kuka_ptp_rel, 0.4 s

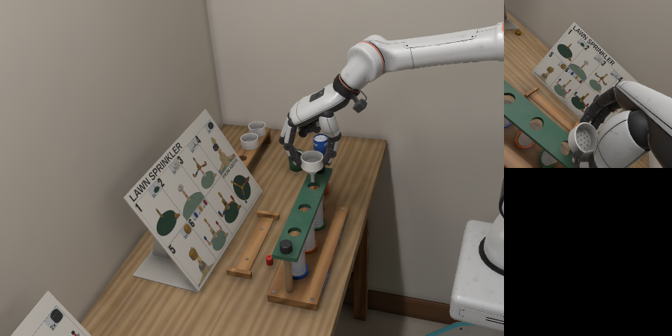R joints 1 -13 116 -2 47 -30, 556 40 239, 1 -1 -100, 98 19 1, 48, tips 22 31 177, 34 101 178, 9 101 178, -14 60 80, -31 59 73. Torso joints 431. Base. Camera 147 1163 1046, 38 -73 -57, -91 -40 -9

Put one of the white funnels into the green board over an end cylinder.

PTP_REL {A1 -0.36, A2 0.38, A3 3.98, A4 2.19, A5 -5.13, A6 0.60}
GRIP(33.6)
